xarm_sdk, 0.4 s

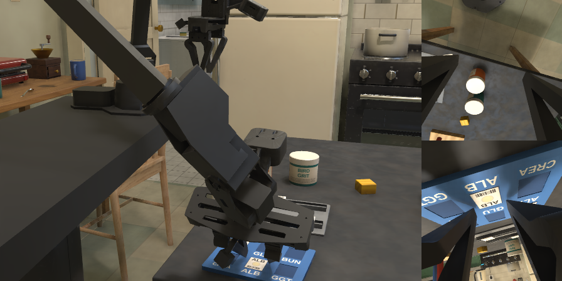R 482 -240 24, 9 62 -78, -98 20 4, 32. L 335 117 218, -5 1 -100, 8 100 1, 66. Camera 533 -812 338, -19 94 -27, 98 20 0
right.set_servo_cartesian([482.1, -240.3, 23.9, 176.8, 38.4, -103.3])
right.set_gripper_position(409)
left.set_servo_cartesian([335.3, 116.7, 218.2, 179.6, -2.7, 175.7])
left.set_gripper_position(850)

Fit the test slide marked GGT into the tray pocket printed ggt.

right.set_servo_cartesian([476.1, -217.0, 53.1, 178.1, 37.3, -99.4])
right.set_gripper_position(447)
left.set_servo_cartesian([335.3, 116.6, 218.1, 179.5, -2.7, 175.7])
